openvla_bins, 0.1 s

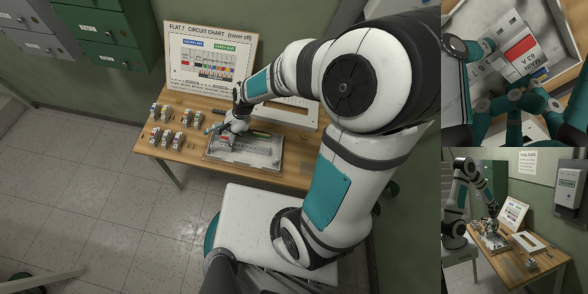R 53 -56 794, -11 42 90, 22 -87 44, 29, tips 0 -50 147, 111 -36 130, 7 6 147, -5 6 146, 20 7 93. Base. Camera 760, 0 -44 -90

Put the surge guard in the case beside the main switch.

127 128 127 128 128 128 22 128 128 128 128 128 128 128 128 128 128 128 128 128 128 128 128 128 128
